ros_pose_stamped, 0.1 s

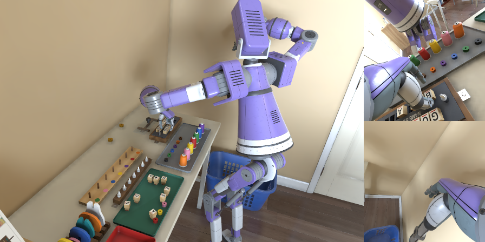R 452 -356 441, 0 0 -100, 100 0 0, 96, tips 15 -12 123, 21 106 124, 4 106 125, -13 107 122. L 377 256 68, 0 0 -100, 80 60 0, 27, tips 15 -17 125, 15 -74 126, 6 -44 68, -10 -42 60. Base. Camera -760 1061 893, 68 -55 -48, -59 -80 8
right_pose: {position: {x: 0.4522, y: -0.3555, z: 0.4411}, orientation: {x: 0.706, y: 0.708, z: 0.001, w: 0.000}}
right_gripper: {position: 0.0960}
right_thumb: {thumb_x: 0.0149, thumb_y: -0.0120, thumb_z: 0.1231}
right_index: {index_x: 0.0211, index_y: 0.1057, index_z: 0.1242}
right_middle: {middle_x: 0.0039, middle_y: 0.1063, middle_z: 0.1253}
right_ring: {ring_x: -0.0125, ring_y: 0.1067, ring_z: 0.1216}
left_pose: {position: {x: 0.3767, y: 0.2564, z: 0.0676}, orientation: {x: 0.447, y: 0.894, z: 0.001, w: 0.000}}
left_gripper: {position: 0.0267}
left_thumb: {thumb_x: 0.0150, thumb_y: -0.0173, thumb_z: 0.1245}
left_index: {index_x: 0.0153, index_y: -0.0737, index_z: 0.1257}
left_middle: {middle_x: 0.0064, middle_y: -0.0442, middle_z: 0.0679}
left_ring: {ring_x: -0.0101, ring_y: -0.0417, ring_z: 0.0602}
base: {forward: 0.0000, left: 0.0000, turn_left: 0.000}

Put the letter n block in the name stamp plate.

right_pose: {position: {x: 0.4517, y: -0.3552, z: 0.4415}, orientation: {x: 0.706, y: 0.708, z: 0.001, w: 0.001}}
left_pose: {position: {x: 0.3500, y: 0.2877, z: 0.0966}, orientation: {x: 0.339, y: 0.941, z: 0.002, w: 0.000}}
left_gripper: {position: 0.0263}
left_thumb: {thumb_x: 0.0144, thumb_y: -0.0180, thumb_z: 0.1245}
left_index: {index_x: 0.0151, index_y: -0.0747, index_z: 0.1256}
left_middle: {middle_x: 0.0064, middle_y: -0.0442, middle_z: 0.0728}
left_ring: {ring_x: -0.0100, ring_y: -0.0406, ring_z: 0.0646}
